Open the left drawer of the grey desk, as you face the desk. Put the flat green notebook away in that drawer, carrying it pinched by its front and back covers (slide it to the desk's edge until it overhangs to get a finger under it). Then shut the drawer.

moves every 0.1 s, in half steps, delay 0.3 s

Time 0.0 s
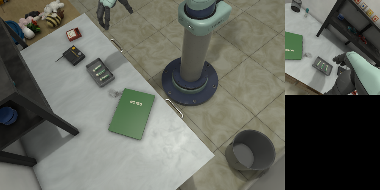C563 R462631398500600500420500440096t515488623i521606624m504606625r487607622l472604602e556544465

hold
R504504498
R512512494
R528530485498500502500
R543548475
R561568466496500504500
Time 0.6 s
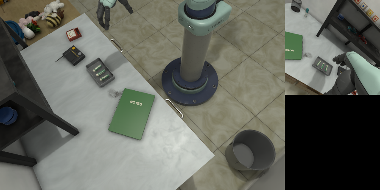C563 R462631398500600500420500440096t515488623i521606624m504606625r487607622l472604602e556544465

R573580458496500504500
R573582458496500506500
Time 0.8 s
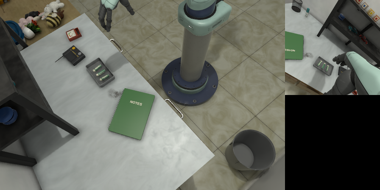C563 R463633397500600500420500440096t515488623i521606624m504606625r487607622l472604602e557544465

R565574462
R559566466498500504500
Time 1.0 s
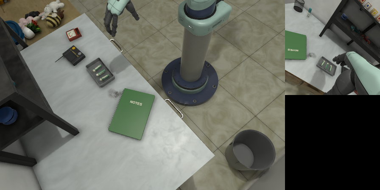C563 R468639394499600499420498441096t515488623i521606624m504606625r487607622l472604602e557544465

R555562468496500502500
R553558468496500502500
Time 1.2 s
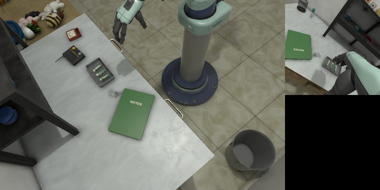C563 R475647390497600498420496441096t515488623i521606624m504606625r487607622l472604602e555544464

R551558470496500502500
R555560470498500504500
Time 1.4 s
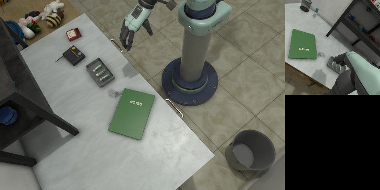C563 R480653386496600498420495441096t515488623i521606624m504606625r487607622l472604602e553544463

R561568466496500504500
R567574460496500504500
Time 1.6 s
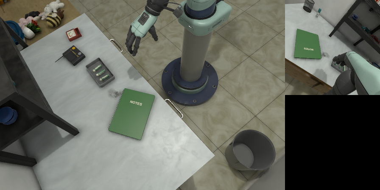C563 R484657384495600497420494440096t515488623i521606624m504606625r487607622l472604602e551544460

R573582456494500504500
R576586451494500506500
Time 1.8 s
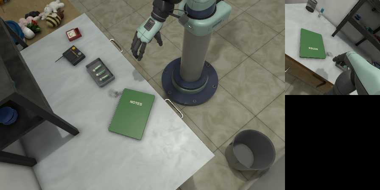C563 R489662381494600496420493440096t515488623i521606624m504606625r487607622l472604602e548544457

R578590447494500506500
R576590446494500504500
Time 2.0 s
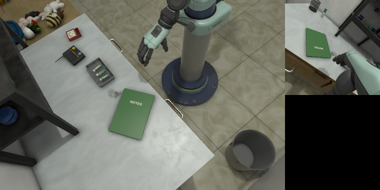C563 R496670377492600495420491440096t515488623i521606624m504606625r487607622l472604602e544545451

R570592442494500504500
R564592438496500504500
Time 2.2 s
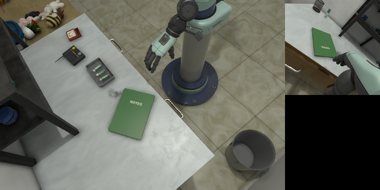C563 R501676374491599494420489440096t515488623i521606624m504606625r487607622l472604602e538547442

R560594434496500504500
R556592432496500504500
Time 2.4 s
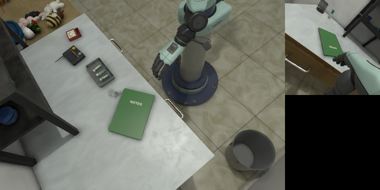C563 R510686368489599492421486441096t515488623i521606624m504606625r487607622l472604602e533552430

R550586436496500504500
R544574445496500504500
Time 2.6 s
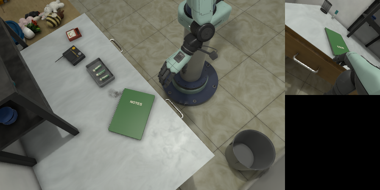C563 R516695362487599491421484441096t515488623i521606624m504606625r487607622l472604602e529559417

R531554461496500504500
R521534475
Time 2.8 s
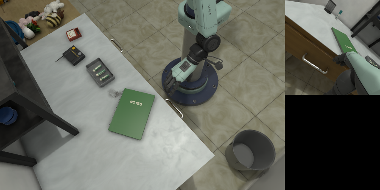C563 R521703356486598490421483441096t515488623i521606624m504606625r487607622l472604602e528568405

R510516488
R504506494
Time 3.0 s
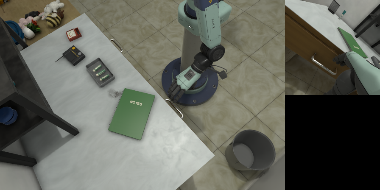C563 R525711351485598489421481441096t515488623i521606624m504606625r487607622l472604602e528576396

hold
hold
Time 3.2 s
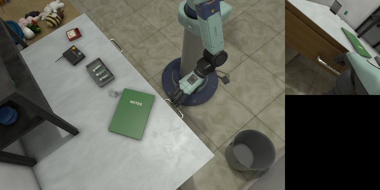C563 R527714348483598488422479441096t515488623i521606624m504606625r487607622l472604602e529580392

hold
R496506498
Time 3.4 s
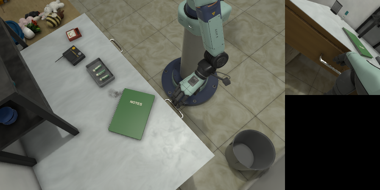C563 R527715347483598488422479441096t515488623i521606624m504606625r487607622l472604602e530581391

R492516494
R488532490
R486544488
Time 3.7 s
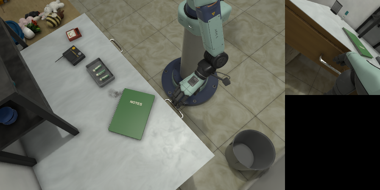C563 R527715347483598488422479441096t515488623i521606624m504606625r487607622l472604602e530581391

R490550492
R496550496
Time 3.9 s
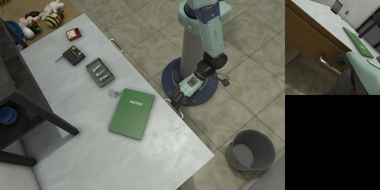C563 R526717346483598488422479441096t515488623i521606624m504606625r487607622l472604602e529582391

R508540506
R521528515e515526479
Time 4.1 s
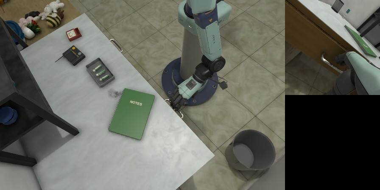C563 R525721345483598488422479441096t515488623i521606624m504606625r487607622l472604602e528585389

R545516537502500498500
R570510554504500496500i500493503
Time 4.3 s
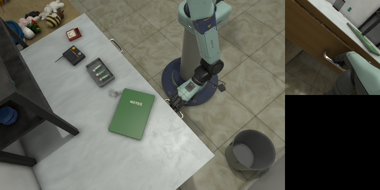C563 R525726345483598488422479441096t515488623i521607624m504606625r487607622l472604602e527590386

R594506573506500494500i500488505m500496501r500494502
R605506581506500494500i499484506m500494501r500491503
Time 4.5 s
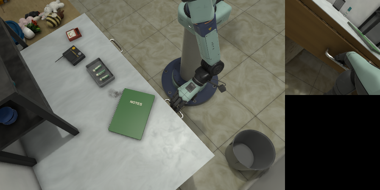C563 R526727346482598487422478442096t515488623i521614621m504608625r487610620l472604602e528592384

R611506584506500494500i499482507m500493501r500490503
R611504586506500494500i499481507r500489503
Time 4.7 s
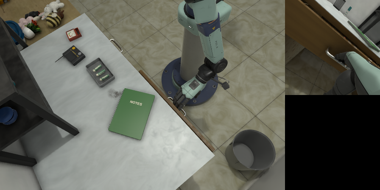C563 R532727350483598487421479442096t515488623i521616619m504611624r488613619l472604602e530592383

R611504586506500494500i499479508m500493502r500488504
R611506586508498492500i500478507m500493502r500488504e523546473
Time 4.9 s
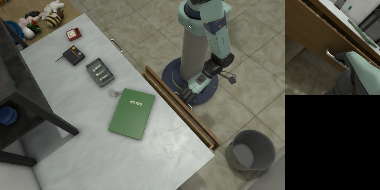C563 R538727355484598488421480442096t515488623i521616620m504611624r488613619l472604602e534593382

R611506586508498492500i500478507e481582465
R609508587508500492500i500478507r500490502e447624458
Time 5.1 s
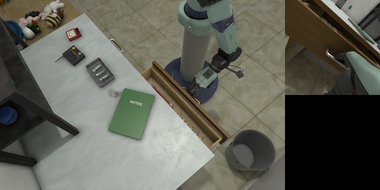C563 R547727362485598489421481442096t515488623i521614621m504609624r487611620l472604602e539594381

R607510585508500492500i500478506r500492502e445658458
R603510579508500492500i499478506m500498500e455678463
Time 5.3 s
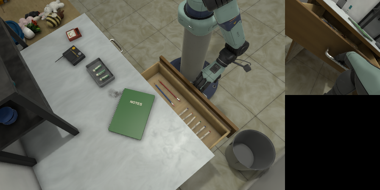C563 R559726370487599489421483441096t515488623i521611622m504605626r487607622l472604602e543596379

R590508569508500492500m500499500e469674475
R576508560i499478506r500494501e486656488
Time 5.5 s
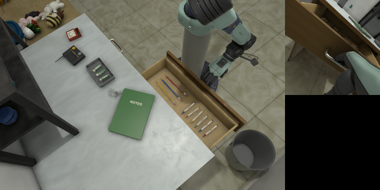C563 R568726377488599490421484441096t515488623i521609623m504604626r487606622l472604602e539605375

R553510544m500500499e496618496
R537510531m500501499r500495501e500580500
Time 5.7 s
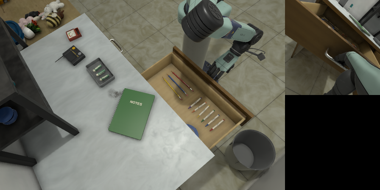C563 R576726383489599491420486441096t515488623i521608623m504604626r487605622l472604602e534620372

R521510519i499478505m500502499r500496501e500544502
Rm500502500
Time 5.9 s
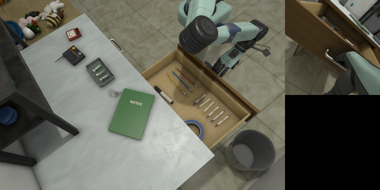C563 R582725387489599492420487441096t515488623i521607624m504603626r487605622l472604602e533634370

Rm500502500r500497501
hold
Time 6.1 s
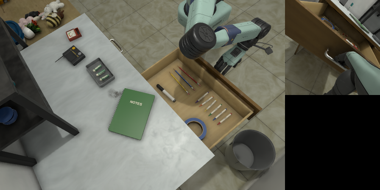C563 R584725389489599492420487441096t515488623i521607624m504604625r487605622l472604602e533641370

R508510508r500497501
Rr500497501
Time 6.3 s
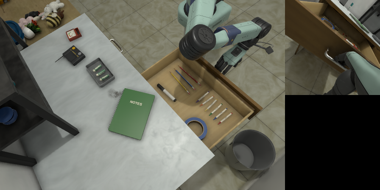C563 R585725389490599492420487441096t515488623i521607624m504605625r487605622l472604602e533643370

R506502508i499477505r500498501
R504488506
R502464504e496452500
R502438502r500498500e502412500
R502410502r500499500e512370506
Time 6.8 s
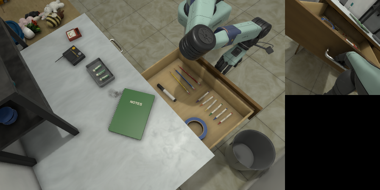C563 R585725389490599492420487441096t515488623i521607624m504606625r487606622l472604602e533643370

R500394500i500488502r500502499e515338520
R488386492i501513498r500503499e503310542
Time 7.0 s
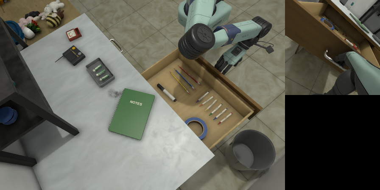C563 R585723390491599493420488441096t515488623i521604625m504606625r487605623l472604602e532641371

R473392483i501519496e486298568
R449408468500498500500i500517496e453322588
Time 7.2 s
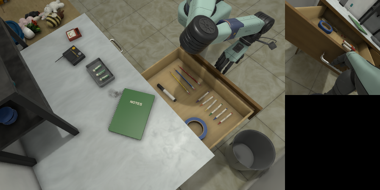C563 R585716390491599494420489441094t515488623i520587628m504606625r488604623l472604602e533630371

R428426454498494502500e419370593
R408448445498490504500i500503499e395416589
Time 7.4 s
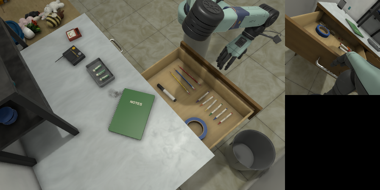C563 R585708390492599494420489441093t515488623i520586629m504606625r487605622l472604602e534614373

R398466439496486506500e393444588
R392480437494484506500e399456589
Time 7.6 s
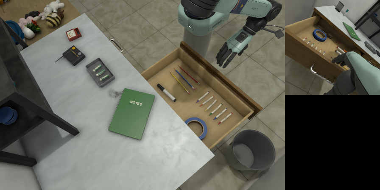C563 R581696387492599493420489441096t515488623i521603625m504606625r487606622l472604602e531596381

R390484436492484508500e409462593
R390486438492484508500e419466595
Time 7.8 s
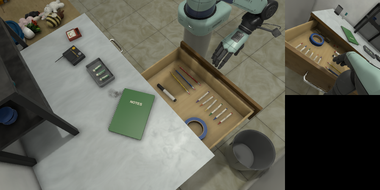C563 R573691382491599493422488438096t515488623i521606624m504606625r487606622l472604602e522587389

R390486438492482508500e427470596
R390486436492482508500
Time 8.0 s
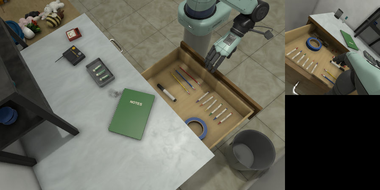C563 R563689376489599491425486435096t515488623i521606624m504606625r487606622l472604602e513583398

R388486436492482508500
R390486436490482506500
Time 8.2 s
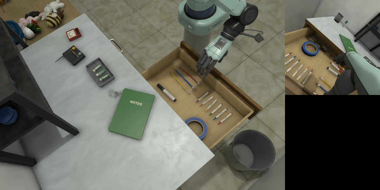C563 R553688371487599488429483431096t515488623i521606624m504606625r487606622l472604602e505580406

R390488436490482506500
R390490434492484506500
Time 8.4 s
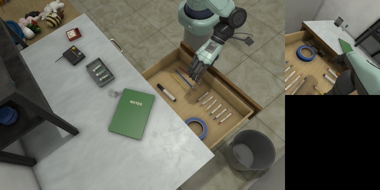C563 R543686365486598486434480428096t515488623i521606624m504606625r487606622l472604602e499577415

R390494432492486506500
R392496429492486506500
